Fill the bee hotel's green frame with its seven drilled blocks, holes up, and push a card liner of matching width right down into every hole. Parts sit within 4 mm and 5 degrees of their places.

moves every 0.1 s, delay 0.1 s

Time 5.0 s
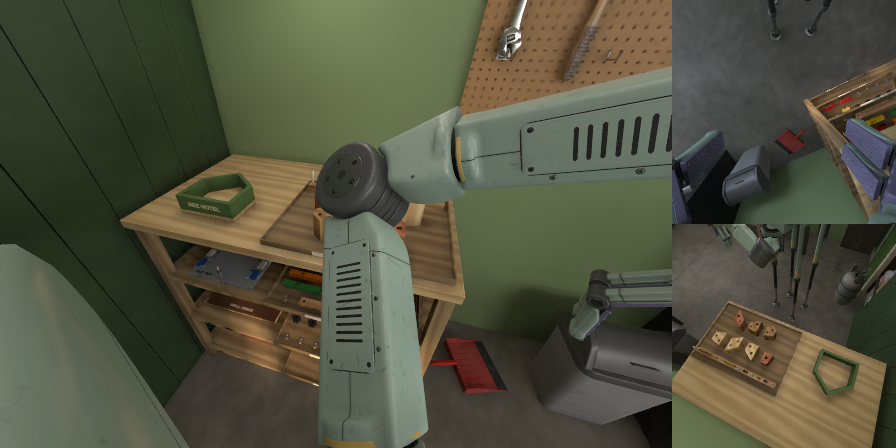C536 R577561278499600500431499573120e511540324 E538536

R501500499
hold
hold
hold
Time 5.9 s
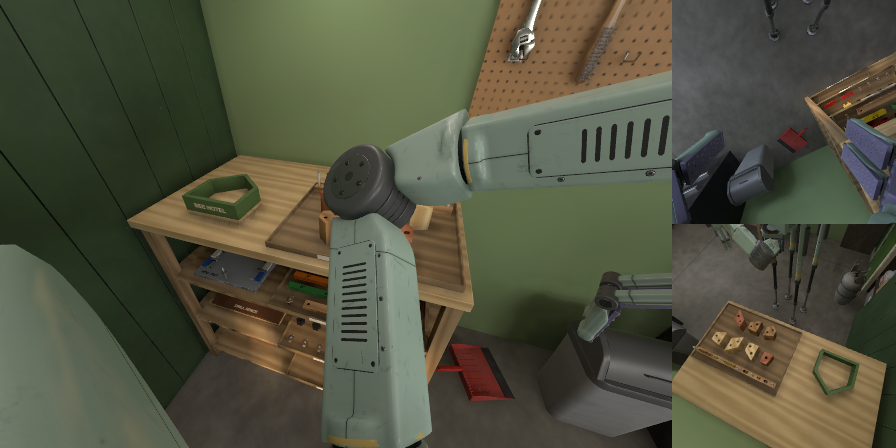C536 R577561278500600500433500574120e509540328 E538536

B546532563
B551536570
B553538574
B554539576
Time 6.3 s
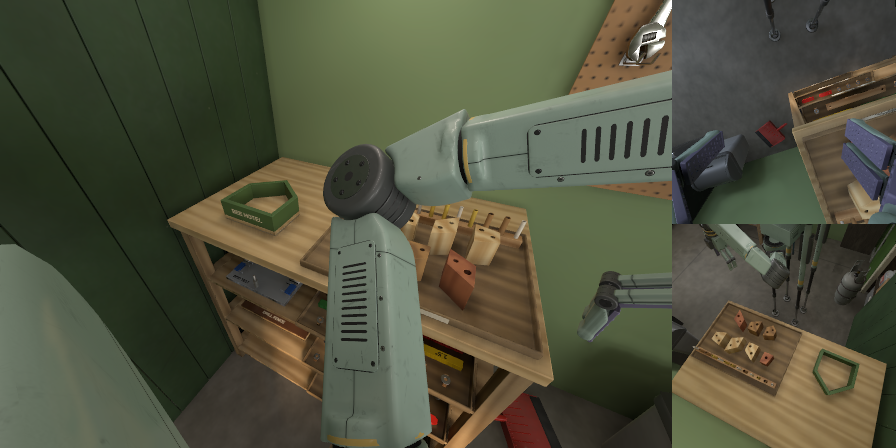C536 R577561277500600500433500574120e508540329 E538536

B553539575
B550537571
B545532563
B538526553
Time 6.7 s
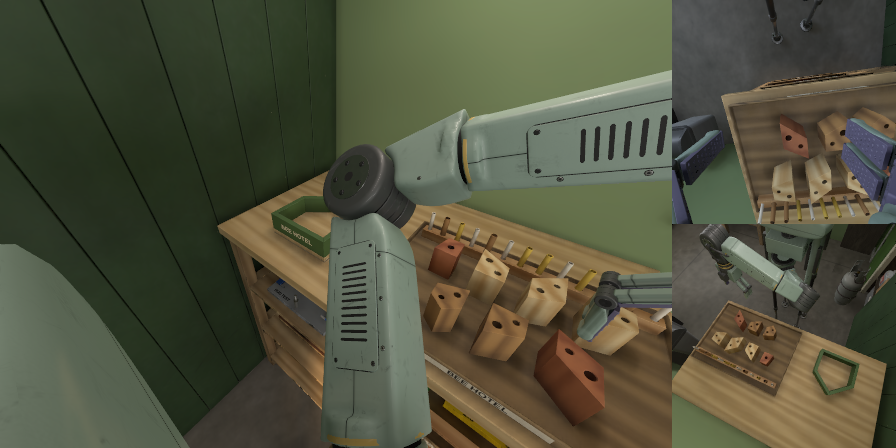C536 R577561277500600499433501574120e508540327 E538536

B530520541
B519513527
B509506513
hold
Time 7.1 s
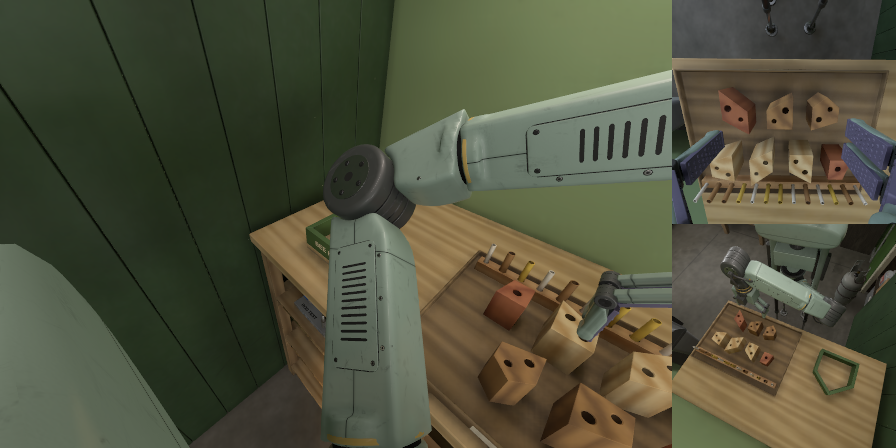C536 R577561277500600499433501574120e511540324 E538536

hold
R500500500500500500500 B500500501 E495501
E474506
E442514
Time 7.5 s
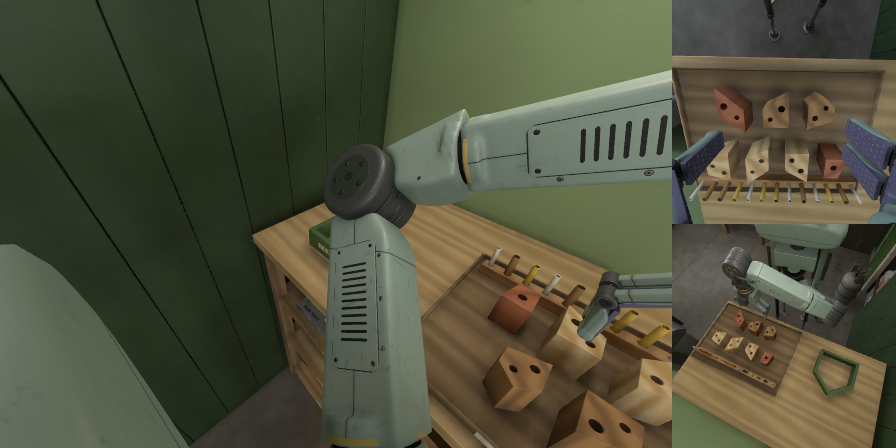C536 R577561278500600499432501574120e510540325 E537536

E409522
E390526
R500500500 E389526
E409522
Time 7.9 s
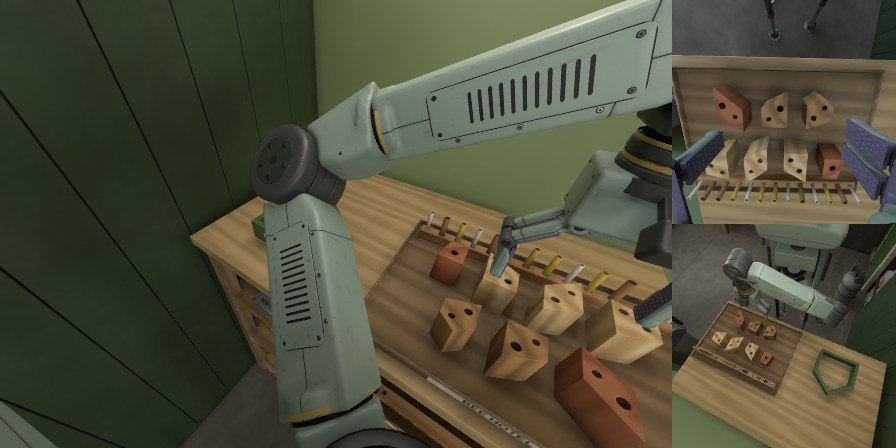C541 R555559303501600499411501545120e476539323 E517541

E443514
hold
hold
hold
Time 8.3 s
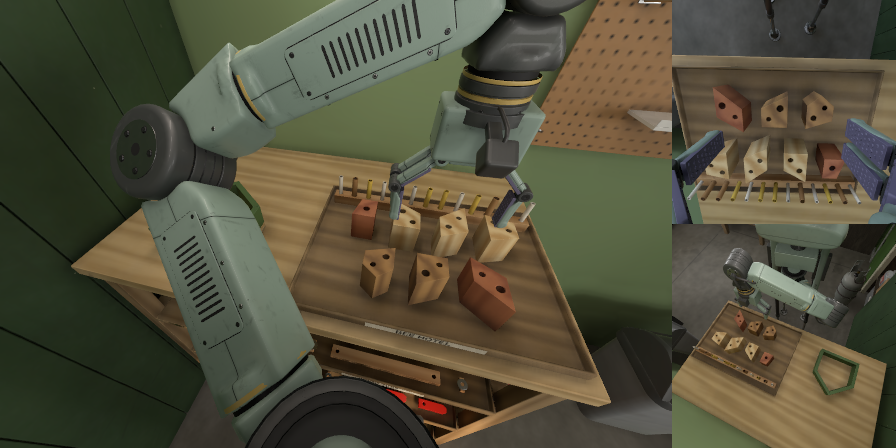C545 R535558315501600500402501522120e454538315 E502545

hold
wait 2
R505503503500500500460
R511507506500501500460
R516518509500501500460
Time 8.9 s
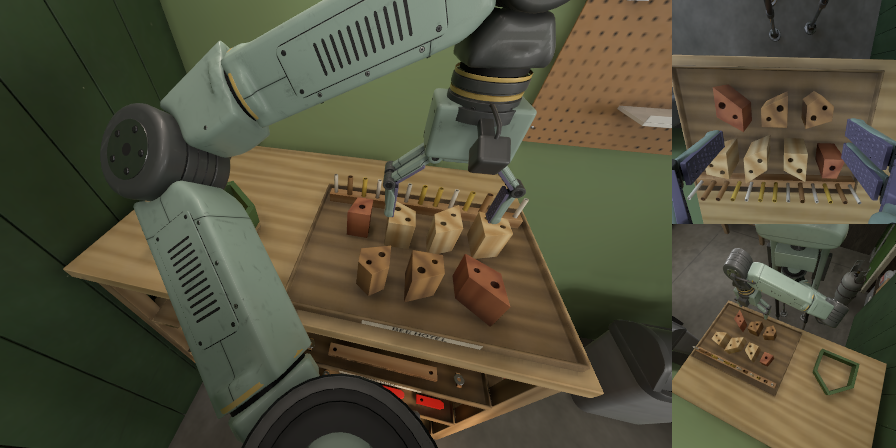C545 R536559316501600500402501521119e455538316 E502545

R517529509500501500460
R512540506
R505544502
R501540500e491518504
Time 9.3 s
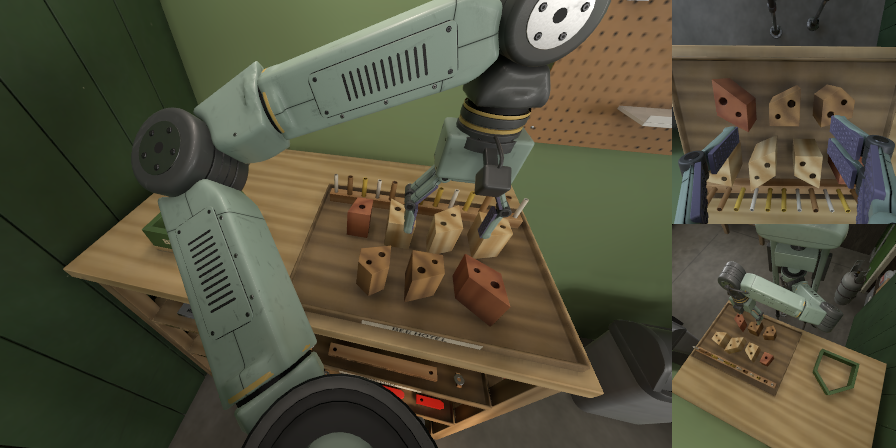C545 R542572319500600499403500522087e457544320 E502545

R500532500e492514502
R500520500e495509501
R500511500
hold
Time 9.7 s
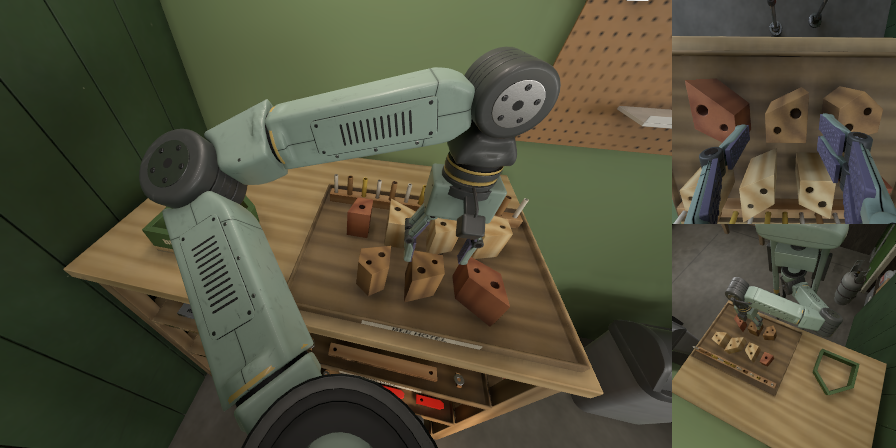C545 R542584319501600499403501522076e455548321 E502545

hold
hold
R499503500
R498507500
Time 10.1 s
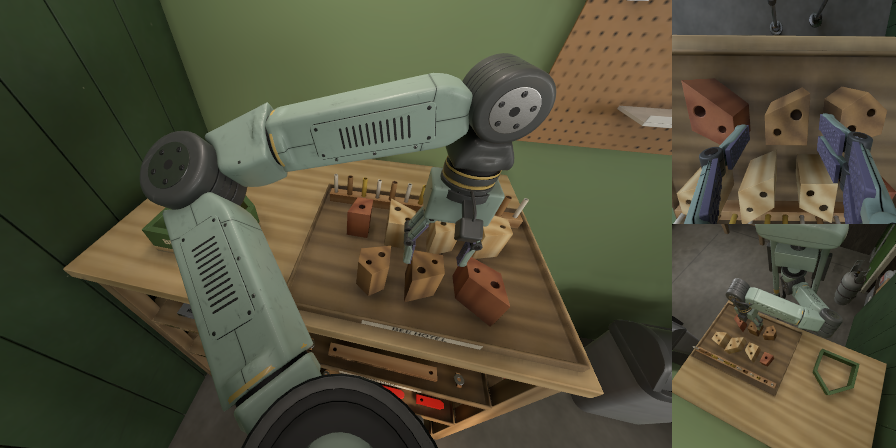C545 R542584319501600500403501522076e455548321 E502545

R499513500
R500516500
R500515500
R500511500
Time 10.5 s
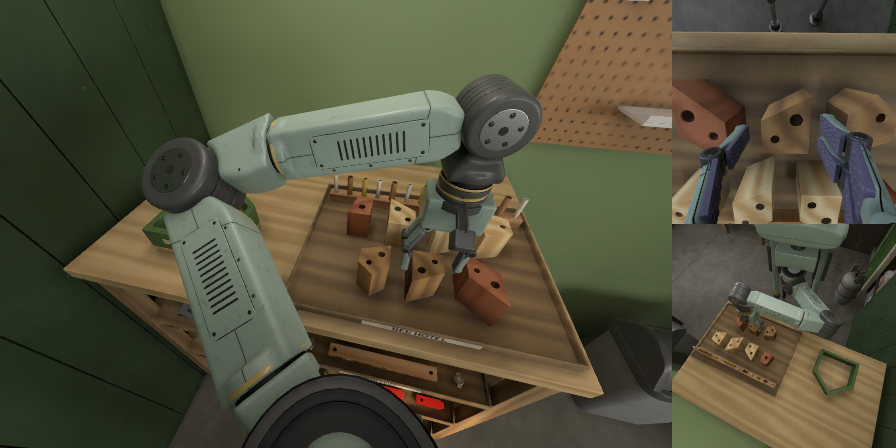C545 R542590319501600500403501522076e454551321 E502545

R500507500
R500504500500500500472
hold
hold
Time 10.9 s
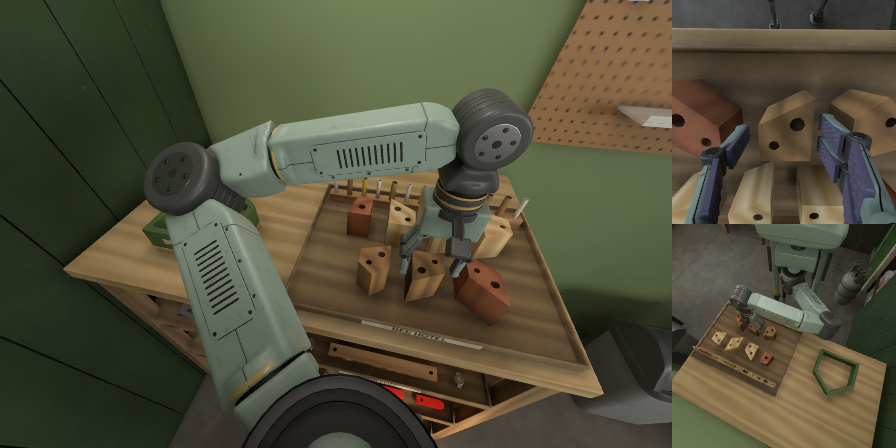C545 R542592319501600499403501522070e453552322 E502545

hold
hold
hold
hold
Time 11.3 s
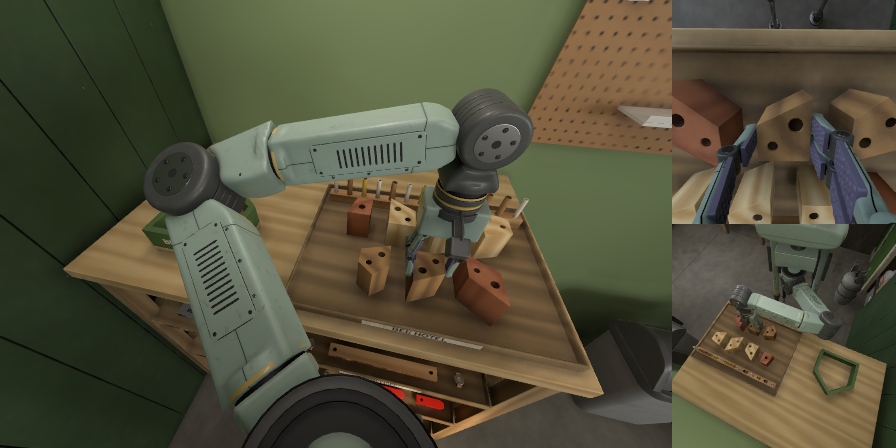C545 R542592319501600500403501522055e453552322 E502545

hold
R500500500500500500490
R500497500
R500493500
R500483500
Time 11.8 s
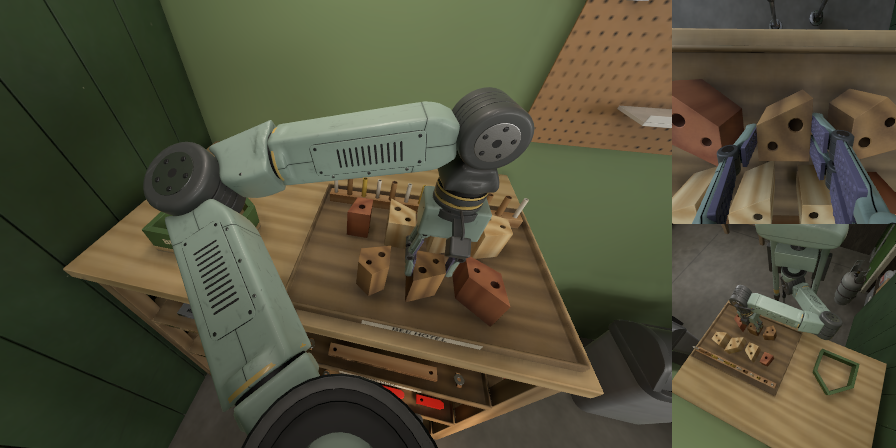C545 R541591319501600500403501522055e453552322 E502545

R499473500
R494462502500496500500
R487458504500491500500
R473457507500481500500
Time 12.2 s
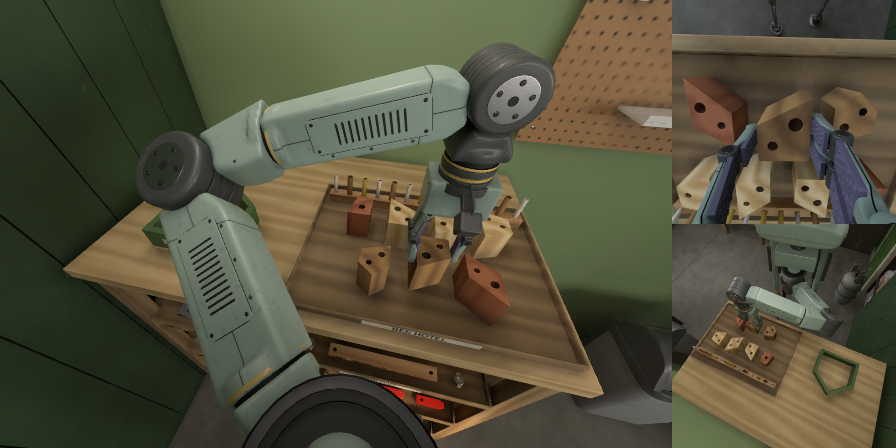C545 R539577320501600500401501516055e453546319 E502545

R460464510500472500500e471481467
R450476513499465500500e463486459
R444488515499461501500
R441496516499459501500
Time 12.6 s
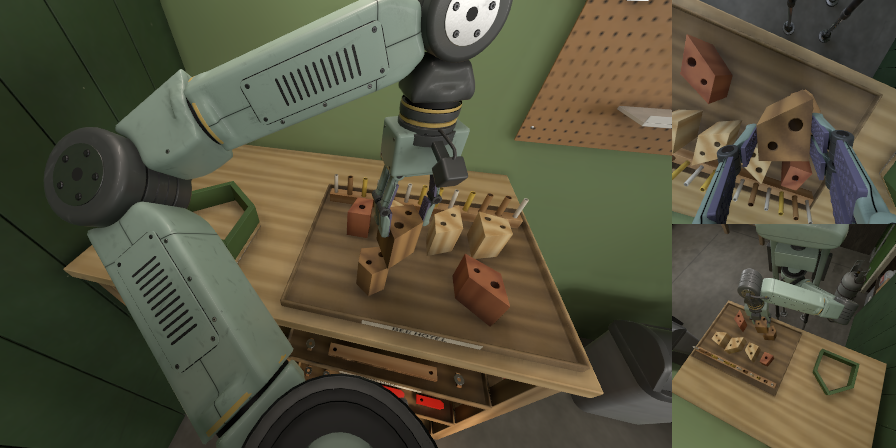C545 R520566325501600499405501470055e439541303 E502545

R441499515500459501500
R441500515500459501500
R441500515500458501500e476498454
R441501516500458501500e481496456
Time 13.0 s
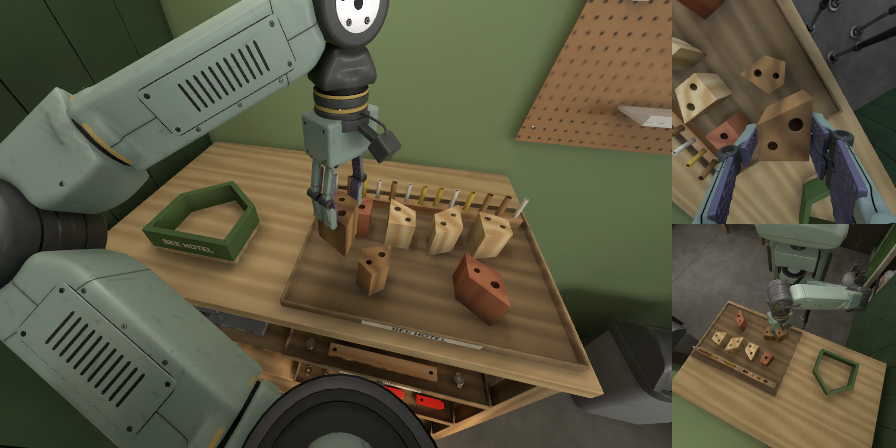C545 R496566331502600499437500422055e426541285 E502545

R442501515500459501500e486496461
R441500516500459501500e490495465
R440500516500458501500e494494469
R442500515500459501500e495498478
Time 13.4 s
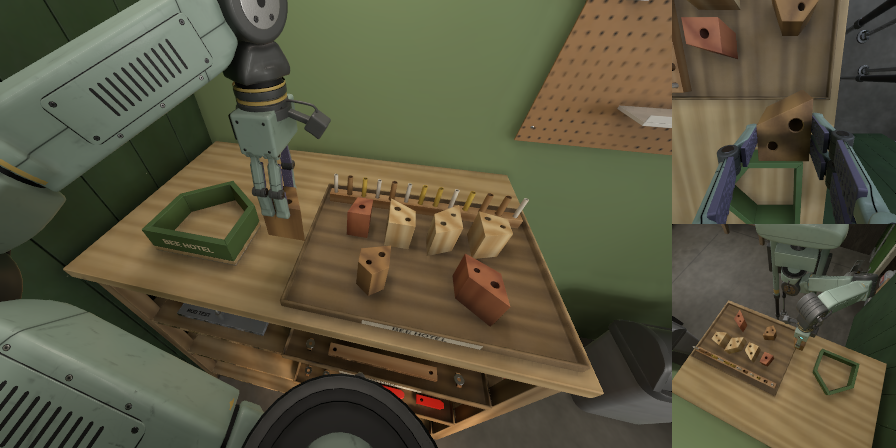C545 R471566338501600499492500400055e422539270 E502545

R443501515500459501500e496500484
R441501516500459501500e497502490
R440501516500459501500e498501494
R443500516500459501500e499502499
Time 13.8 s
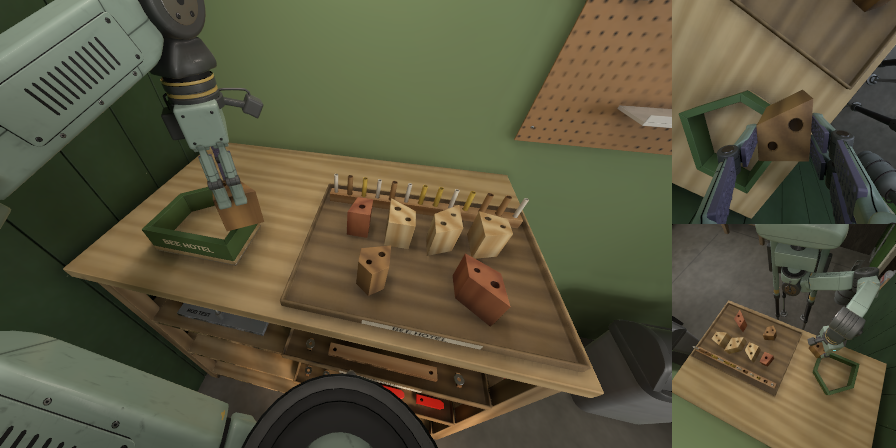C545 R447566344502600499548499412055e420540265 E502545

R442500516500459501500e500501503
R444501515500460501500
R445501515500461501500
R454504513500467502500
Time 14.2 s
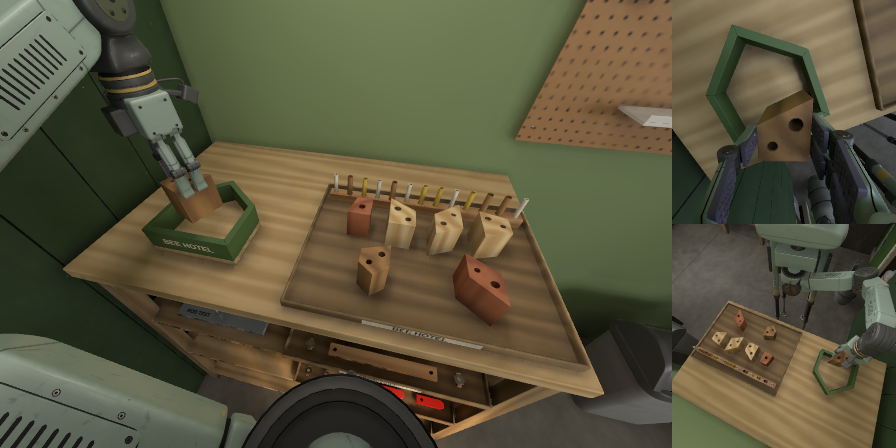C545 R424567350502600499588498453055e420540267 E502545

R466506511500476502500
R480505507500486501500
R490503504500493501500
R497501502500497501500
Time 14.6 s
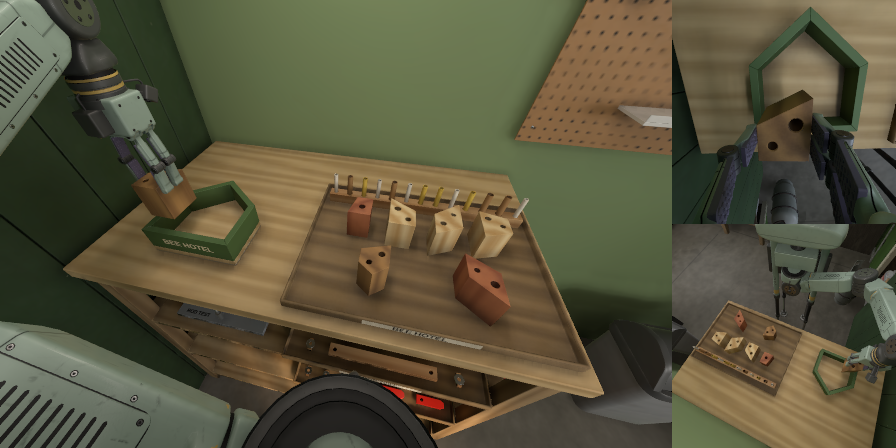C545 R414569353501600499597499476055e421540269 E502545

hold
hold
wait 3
R501500501
hold
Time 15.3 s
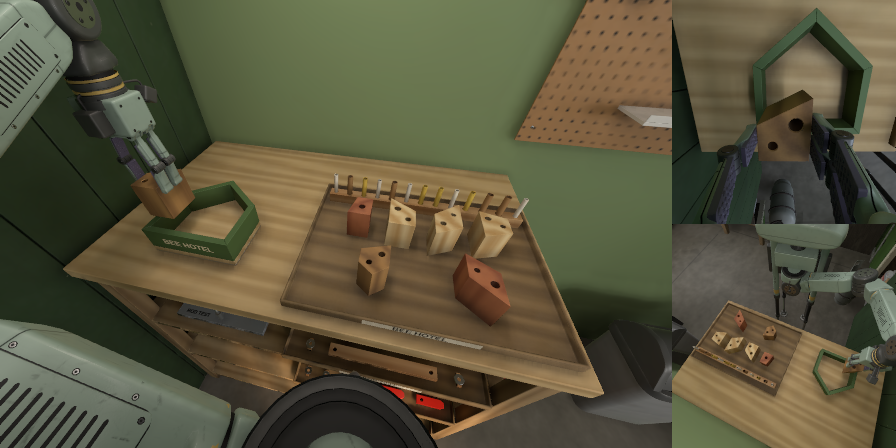C545 R414569353500600499597499477055e421540269 E502545

hold
hold
R498500499501500500500
R496502498
R495507497501500500500
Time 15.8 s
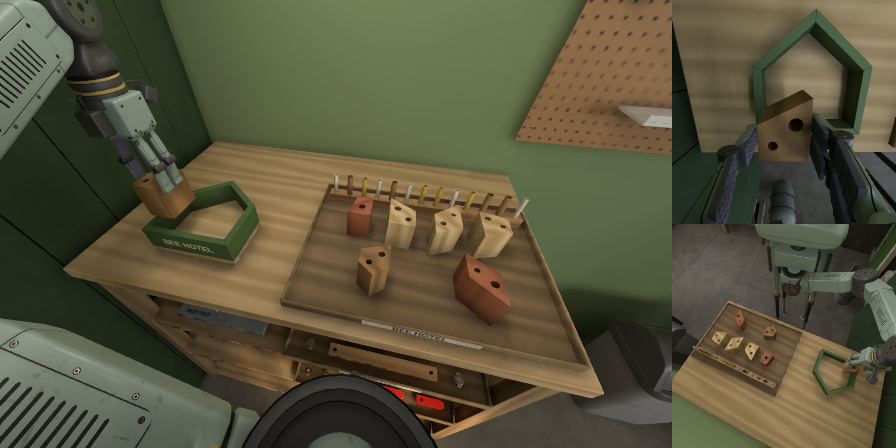C545 R413569353500600500597500477055e421540269 E502545

R496512498501500501500
R497517499
R499520499
R500522500
